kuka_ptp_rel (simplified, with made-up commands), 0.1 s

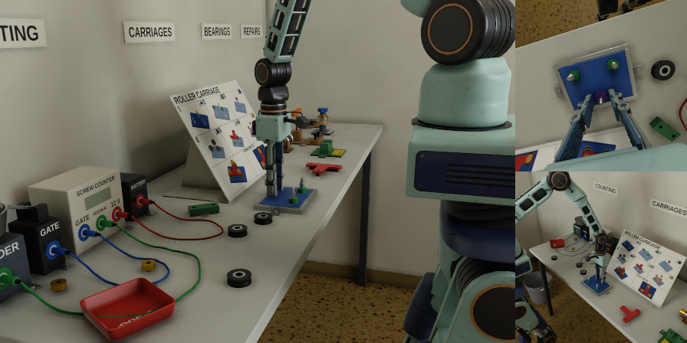R joints 32 48 0 105 -1 26 -31, 434 -255 841, 0 0 -100, 0 100 0, 36. Torso joints 431. Base. Camera 68 826 1206, 34 -90 -28, -94 -35 -3

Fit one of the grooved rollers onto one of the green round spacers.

PTP_REL {A1 0.00, A2 -1.06, A3 0.01, A4 0.32, A5 0.00, A6 0.74, A7 0.01}
